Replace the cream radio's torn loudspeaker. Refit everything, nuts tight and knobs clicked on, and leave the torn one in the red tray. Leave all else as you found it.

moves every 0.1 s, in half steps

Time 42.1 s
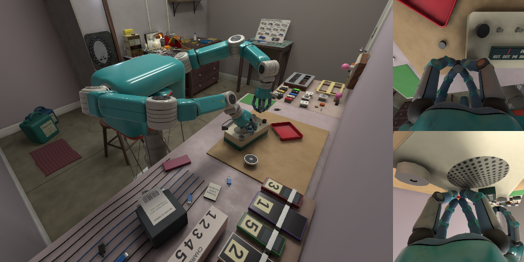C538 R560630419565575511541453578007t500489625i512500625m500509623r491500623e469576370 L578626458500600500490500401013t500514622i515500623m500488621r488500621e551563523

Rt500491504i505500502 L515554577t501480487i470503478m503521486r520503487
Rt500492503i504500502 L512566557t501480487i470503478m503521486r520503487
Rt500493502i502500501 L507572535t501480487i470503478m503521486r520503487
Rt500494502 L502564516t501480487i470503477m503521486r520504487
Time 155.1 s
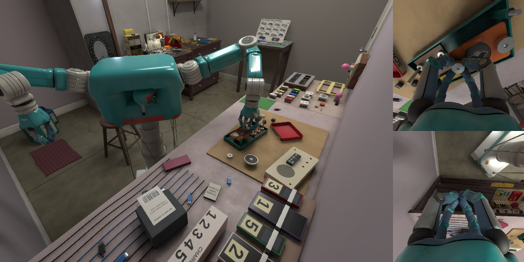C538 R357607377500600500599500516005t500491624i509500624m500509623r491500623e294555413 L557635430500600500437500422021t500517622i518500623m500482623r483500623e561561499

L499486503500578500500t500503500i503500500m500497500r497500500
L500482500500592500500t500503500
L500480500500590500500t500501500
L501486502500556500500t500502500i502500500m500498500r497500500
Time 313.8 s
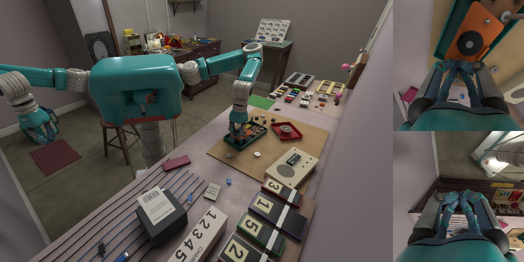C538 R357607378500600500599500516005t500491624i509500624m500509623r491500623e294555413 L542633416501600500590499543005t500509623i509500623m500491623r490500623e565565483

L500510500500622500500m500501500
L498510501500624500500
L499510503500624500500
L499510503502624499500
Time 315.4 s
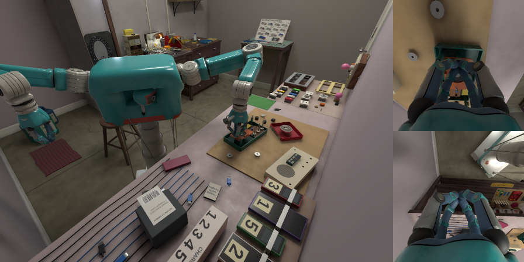C538 R357607378500600500599500516005t500491624i509500624m500509623r491500623e294555413 L541633416500600499401501512004t500509623i509500623m500491623r491500623e565566483

L501512502502622499500r500500501
L501512502500624500500
L501512502500624500500
L501512502502622499500m500499500
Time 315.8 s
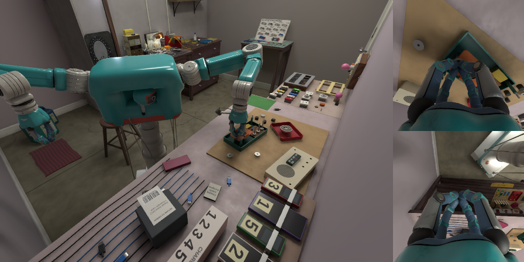C538 R357607378500600500599500516005t500491624i509500624m500509623r491500623e294555413 L541633416500600499447501585004t500509623i510500623m500491623r491500623e565566483

L501512502502622499500
L501510502500616500500
L501500502500574500500
L501490502500520500500
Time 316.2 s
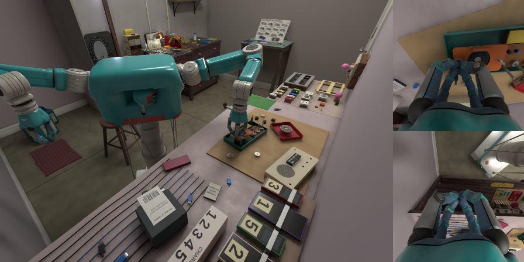C538 R357607377500600500599500516005t500491624i509500624m500509623r491500623e294555413 L542633416500600500519500598005t500509623i510500623m500490623r491500623e565566483

L500490500500456500500r499500500
L498492501500406500500
L498496501501384502500
L500498500501380502500e499494498
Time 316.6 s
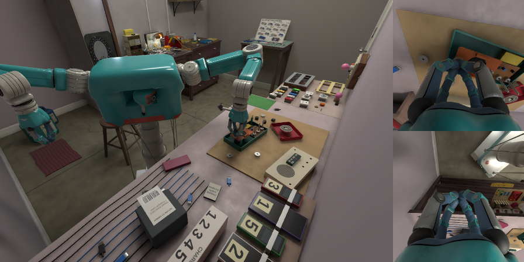C538 R357607377500600500599500516005t500491624i509500624m500509623r491500623e294555413 L541632416500600500465500594005t500509623i510500623m500490623r491500623e565566483

L501498502500380500500
L501496502500378500500
L499498503500378500500
L500498500500380500500
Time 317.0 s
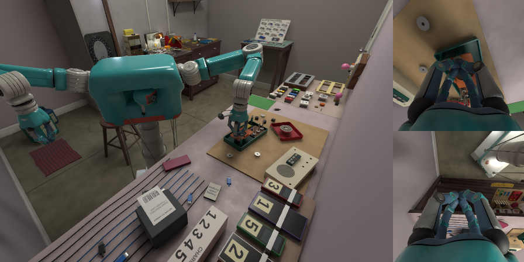C538 R357607377500600500599500516005t500491624i509500624m500509623r491500623e294555413 L542632416501600500405501531005t500509623i510500623m500490623r491500623e565565483

L500498500500380500500
L501498502498378501500
L499498503498378501500
L498498501501378502500
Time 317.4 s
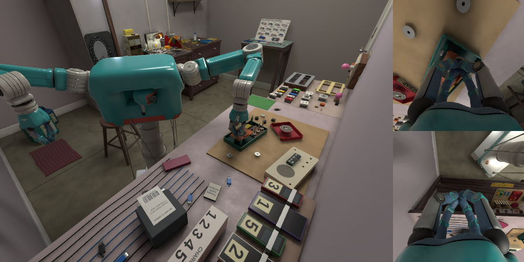C538 R357607377500600500599500516005t500491624i509500624m500509623r491500623e294555413 L542632416501600500417500445005t500509623i510500623m500490623r491500623e565566483

L498498501501378502500
L500498500500378500500
L501498502500380500500
L501498502500380500500e498492501
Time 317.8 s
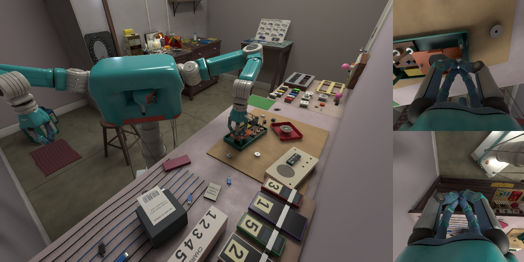C538 R357607377500600500599500516005t500491624i509500624m500509623r491500623e294555413 L542632416500600500491500400005t500509623i510500623m500490623r491500623e565566483

L501498502500378500500
L498496501500378500500
L499498503501378502500
L500498500501378502500
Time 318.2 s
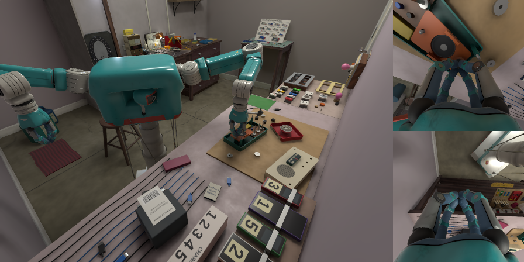C538 R357607377500600500599500516005t500491624i509500624m500509623r491500623e294555413 L542632416500600500573500431005t500509623i510500623m500490623r491500623e565565483

L500498500500378500500
L498498501500380500500
L499496503500380500500
L501496502500378500500
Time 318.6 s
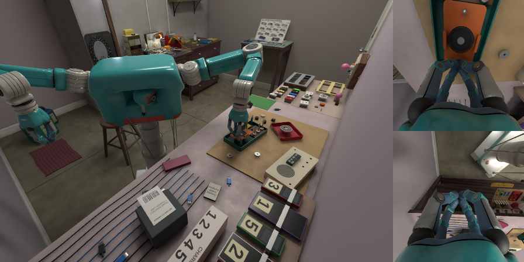C538 R357607377500600500599500516005t500491624i509500624m500509623r491500623e294555413 L542632416500600500599500514005t500509623i510500623m500490623r491500623e565565483

L500498500500378500500
L500498500501388502500
L500498500501430502500
L499498503500474500500
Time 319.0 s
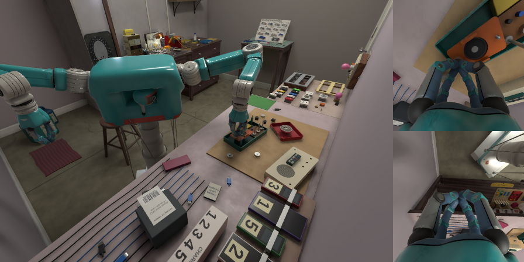C538 R357607377500600500599500516005t500491624i509500624m500509623r491500623e294555413 L542632416500600500563500578005t500509623i510500623m500490623r491500623e565565483

hold
hold
L500512500500500500500
L500524500500508500500
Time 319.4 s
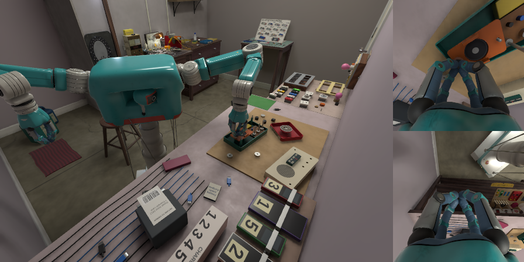C538 R357607377500600500599500516005t500491624i509500624m500509623r491500623e294555413 L542633416500600500561500579005t500509623i510500623m500490623r491500623e565566483

L500518500500550500500
L500518500500596500500
L500518500500618500500e500502496
L501518502500622500500e498496496
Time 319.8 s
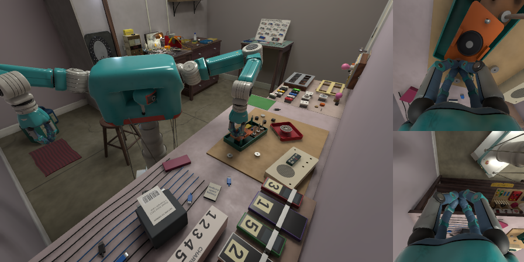C538 R356607378500600500599500516005t500491624i509500624m500509623r491500623e294555413 L542633416501600499594499533005t500509623i509500623m500491623r491500623e565566483

L501518502503622501500m500501500e501500497
L499518503503622501500
L499518503502624499500
L499518503500624500500
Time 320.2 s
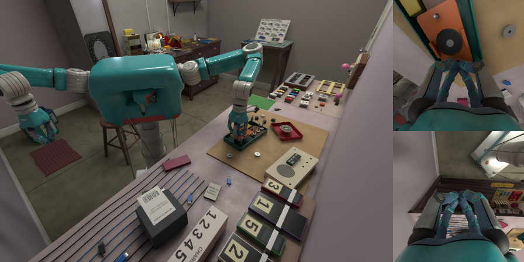C538 R357607378500600500599500516005t500491624i509500624m500509623r491500623e294555413 L542633416501600499585499447005t500509623i509500623m500491623r491500623e565565483

L499518503503624501500i499500501
L501518502503624501500
L499518503502624499500m500501501
L499518503502622499500
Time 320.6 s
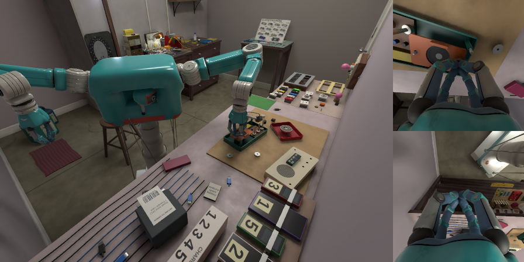C538 R356607378500600500599500516005t500491624i509500624m500509623r491500623e294555413 L541633416501600499511499401005t500509623i509500623m500491623r491500623e565566483

L501518502503624501500
L501518502503624501500
L501518502500622500500
L501518502500622500500
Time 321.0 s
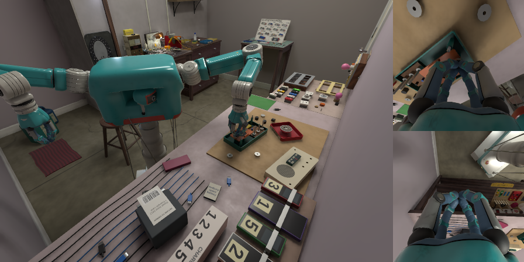C538 R356607378500600500599500516005t500491624i509500624m500509623r491500623e294555413 L541633416501600499429500429004t500509623i509500623m500491623r491500623e565566483

L501518502503624501500
L501518502503624501500e500500496
L501518502502624499500i501500500m500499500
L501518502502624499500
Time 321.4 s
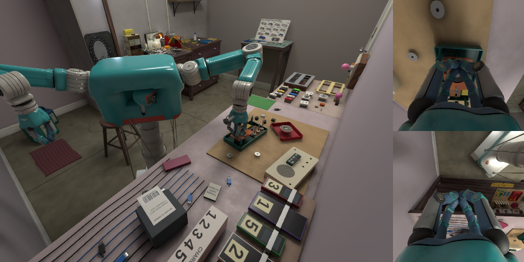C538 R356607378500600500599500516005t500491624i509500624m500509623r491500623e294555413 L541633416501600499401501512004t500509623i509500623m500491623r491500623e565566483

L501518502502624499500
L501518502502622499500
L501518502502622499500
L503518501502624499500
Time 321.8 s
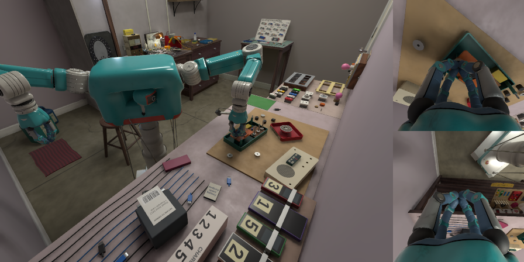C538 R356607378500600500599500516005t500491624i509500624m500509623r491500623e294555413 L541633416501600499447501585004t500509623i509500623m500491623r490500623e565566483

L503518501500624500500
L503518501500616500500i501500501m500499501
L503516501502574499500t500502501r500500501
L503516501502528499500
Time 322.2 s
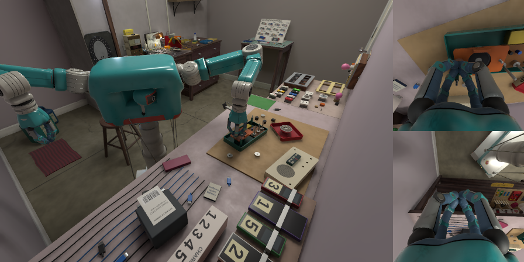C538 R356607378500600500599500516005t500491624i509500624m500509623r491500623e294555413 L541633416501600499517501599003t500508622i509500623m500491623r491500623e565566483

Li502500501
hold
L504516503t500507501i506500501m500493501r494500501
L504508503t500518501i517500501m500483501r484500501
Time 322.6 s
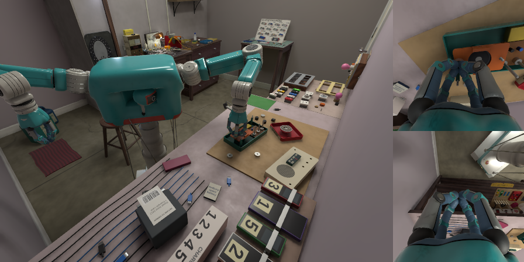C538 R356607378500600500599500516005t500491624i509500624m500509623r491500623e294555413 L541633416501600499522501598005t500509622i509500622m500491622r491500622e565566483

L504496503t500521501i521500501m500479501r479500501
L504474503t500519501i521500501m500479501r479500501
L502452499500496500500t500503500i507500500m500491500r489500501
L501450497500478500500t500496500i498500500m500501500r500500501
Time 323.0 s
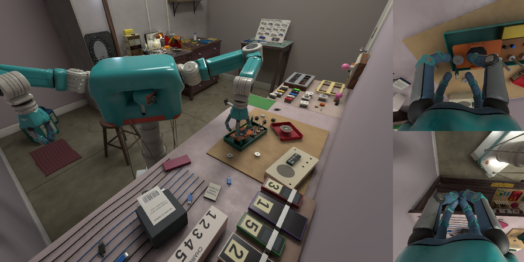C538 R357607377500600500599500516005t500491624i509500624m500509623r491500623e294555413 L542627416501600500519500598042t500527623i528500623m500472623r472500623e565565484

L506464495500458500500m500505500r504500500
L511480492500436500500i496500500r505500500
L512490489500418500500
L511496487500410500500e500496491
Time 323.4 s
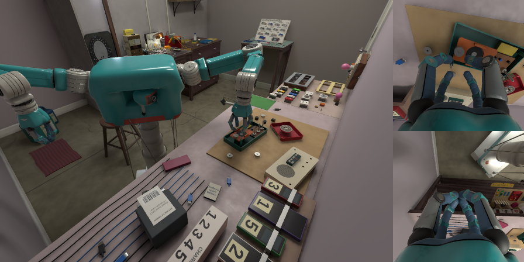C538 R357607377500600500599500516005t500491624i509500624m500509623r491500623e294555413 L544623414501600500468500595034t500524623i524500623m500476623r476500624e565565483

L514498488500408500500
L514498488498408501500
L514500488498408501500
L514498488500408500500
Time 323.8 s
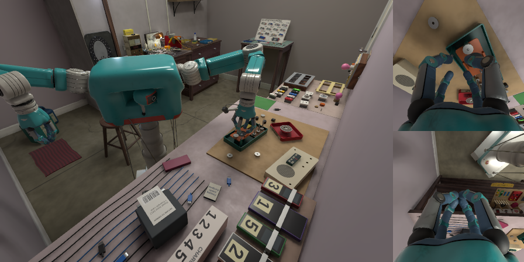C538 R357607377500600500599500516005t500491624i509500624m500509623r491500623e294555413 L547624411500600500420500560033t500524623i523500623m500476623r477500624e564565481

L514498488500408500500
L514498488500406500500
L512498489500406500500
L512498489500408500500
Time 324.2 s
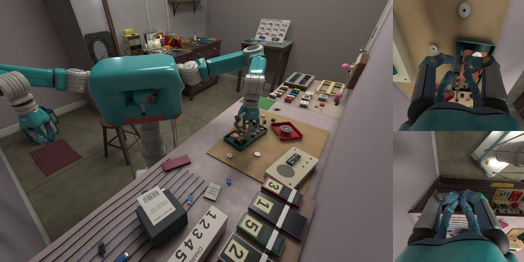C538 R357607377500600500599500516005t500491624i509500624m500509623r491500623e294555413 L550624408501600500401501486033t500524623i523500623m500476623r477500624e565566479

L514498488498408501500
L513498486498408501500
L511498487500408500500
L512498489500406500500
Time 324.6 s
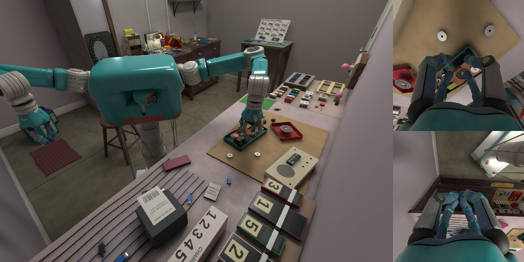C538 R357607377500600500599500516005t500491624i509500624m500509623r491500623e294555413 L553624405500600500432500427033t500524623i523500623m500476623r477500624e565567477

L514498488500406500500e499498489
L514498488500408500500e499498489
L513498486500408500500e499500489
L514502488500408500500
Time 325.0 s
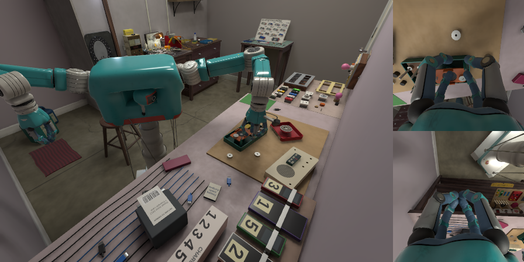C538 R357607377500600500599500516005t500491624i509500624m500509623r491500623e294555413 L556624402500600500495500400033t500524623i523500623m500476623r477500624e565567474

L514504488498406501500
L512510489498406501500
L512514489500408500500
L514520488500408500500
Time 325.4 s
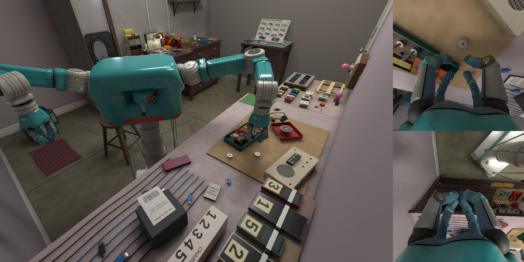C538 R357607377500600500599500516005t500491624i509500624m500509623r491500623e294555413 L559627399500600500560500420033t500524623i523500623m500476623r477500624e565568472

L514524488500408500500
L514528488500408500500
L512530489500410500500
L511530490500420500500
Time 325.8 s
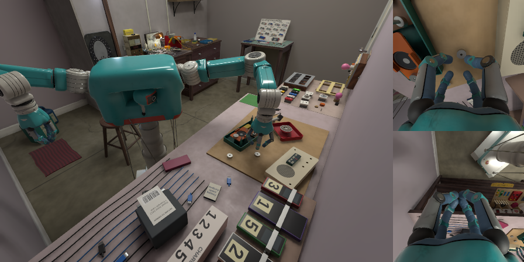C538 R357607377500600500599500516005t500491624i509500624m500509623r491500623e294555413 L562633397500600500597500474033t500524623i523500623m500476623r477500624e565571469

L510530493500436500500e499506489
L507520496498460501500
L502508499498482501500
L500502500500494500500
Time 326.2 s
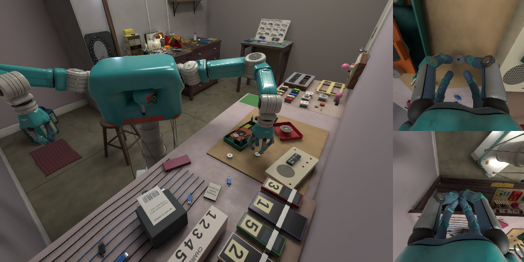C538 R357607377500600500599500516005t500491624i509500624m500509623r491500623e294555413 L563638396500600500600500500033t500524623i523500623m500476623r477500624e565572467

hold
hold
hold
L499506503
L498516501
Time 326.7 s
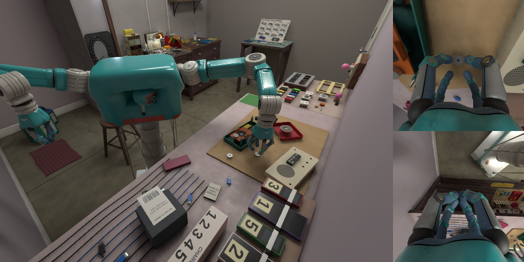C538 R357607377500600500599500516005t500491624i509500624m500509623r491500623e294555413 L563639396500600500600500500033t500524623i523500623m500476623r477500624e565573467

L498528501
L500532500
L501526502
L501516502
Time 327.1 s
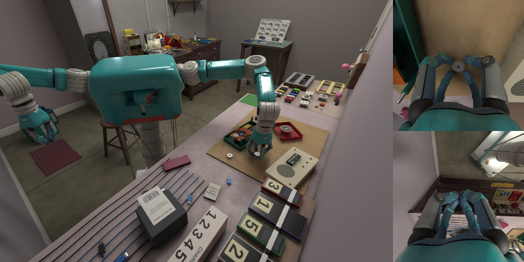C538 R357607377500600500599500516005t500491624i509500624m500509623r491500623e294555413 L563645395500600500600500500033t500524623i523500623m500476623r477500624e565575466

L499506503
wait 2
L500498500
Lt500496500i496500500m500504500r505500500
Lt500495500i495500500m500510500r506500500
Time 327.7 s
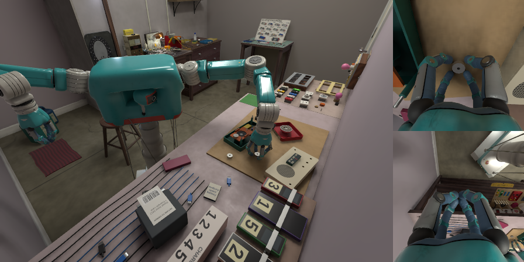C538 R357607377500600500599500516005t500491624i509500624m500509623r491500623e294555413 L563646395500600500600500500032t500523623i523500623m500477623r478500624e565575466

Lt500495500m500505500r506500500
Lt500495500i495500500m500505500r506500499
Lt500495500i495500500m500504500
Lt500497500i497500500m500502500r502500500
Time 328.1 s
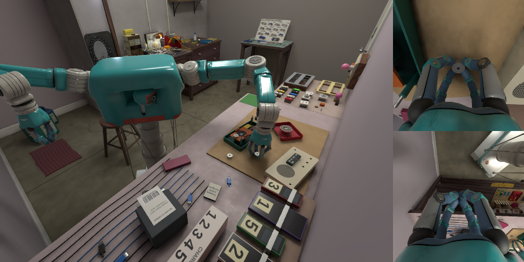C538 R357607377500600500599500516005t500491624i509500624m500509623r491500623e294555413 L563646395500600500600500500020t500517624i517500624m500483624r483500624e565575466

Lt500496498i494500497m500507497r508500497
Lt500492495i488500493m500514492r515500492
L501496502t500491495i487500493m500515492r515500492
L501488502t500491495m500513493
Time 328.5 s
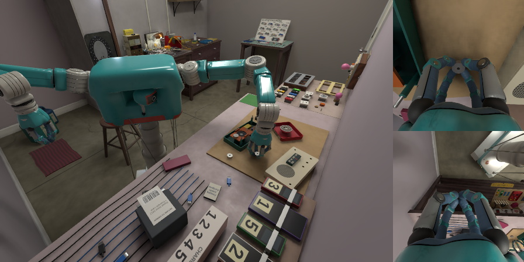C538 R357607377500600500599500516005t500491624i509500624m500509623r491500623e294555413 L563646396500600500600500500018t500516623i516500622m500485623r485500623e565575466

L499478503i488500494
L499460503500504500500
L499444507500510500500
L498436517500528500500
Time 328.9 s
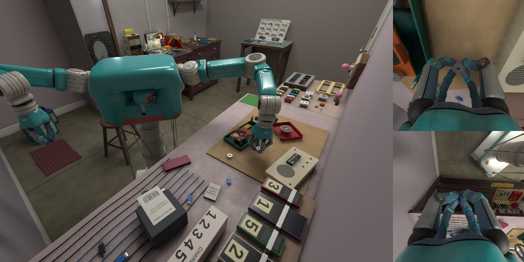C538 R357607377500600500599500516005t500491624i509500624m500509623r491500623e294555413 L563637396500600500600500494018t500516623i516500622m500485623r485500623e565573467

L494434528500550500500
L494438539500568500500
L492446545500580500500
L493464547500584500500
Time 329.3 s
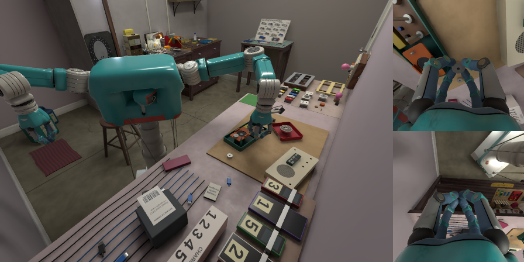C538 R357607377500600500599500516005t500491624i509500624m500509623r491500623e294555413 L561625405500600500583500444018t500516623i516500622m500485623r485500623e565567476

L494480548500586500500
L492490549500586500500
L492494549500586500500
L491496548500586500500
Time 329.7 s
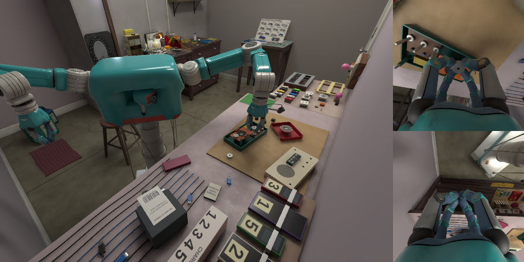C538 R357607377500600500599500516005t500491624i509500624m500509623r491500623e294555413 L560623415500600500533500406018t500516623i516500622m500485623r485500623e564563486

L493498547500588500500i487500494m500514493
L493498547500588500500t500490494i485500492m500516491r516500491
L494498548500584500500t500488494i483500491m500518490r518500490
L492500545500578500500r519500490
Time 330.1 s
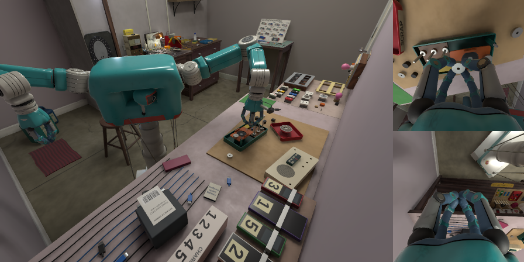C538 R357607377500600500599500516005t500491624i509500624m500509623r491500623e294555413 L558624425500600500471500404017t500516622i516500622m500485623r485500623e562559495

L493504538500568500500t500488494
L497504524500546500500
L498502514500524500500
hold
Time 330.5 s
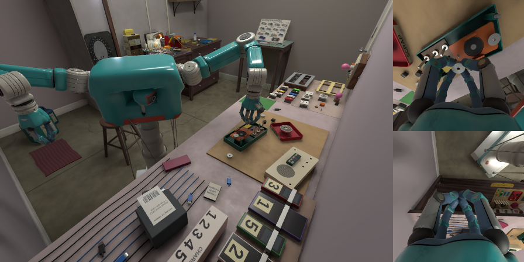C538 R357607377500600500599500516005t500491624i509500624m500509623r491500623e294555413 L557625430500600500444500417017t500516622i516500622m500485623r485500623e560557500

L501500502500502500500
L500498500
L500498500
hold
hold
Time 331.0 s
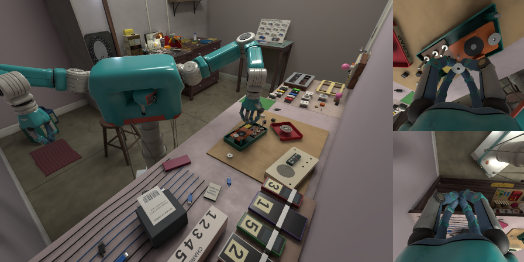C538 R357607377500600500599500516005t500491624i509500624m500509623r491500623e294555413 L557625430500600500444500417017t500516622i516500622m500485623r485500623e560557500

L498506501
L498516501
L500522500
L500524500
